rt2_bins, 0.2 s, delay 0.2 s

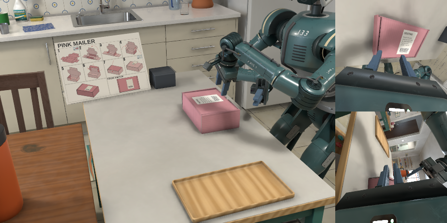R 336 118 909, 67 74 -10, 5 8 100, 13. L 474 92 977, -1 -38 -92, -2 -92 38, 50. Base. Camera 1000 1309 1515, -22 -87 -43, -96 27 -4

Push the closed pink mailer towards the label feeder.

0 155 104 141 124 128 125 197 129 133 124 130 118 101 127 128 128 128
